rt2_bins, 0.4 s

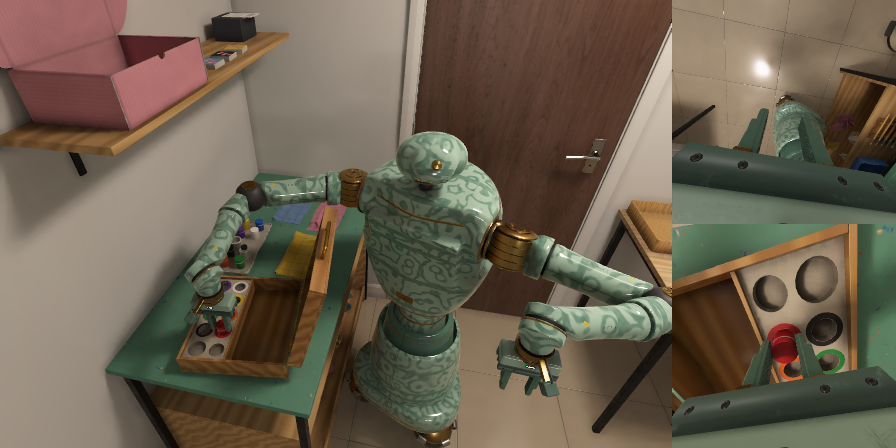R 590 -352 862, -1 -1 -100, 50 -86 0, 31. L 344 369 947, 0 0 -100, 37 -93 0, 41. Base. Camera 944 355 1750, -63 -50 -60, -61 79 -2

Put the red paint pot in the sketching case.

0 127 128 122 128 128 128 255 128 128 128 128 128 128 159 128 128 128
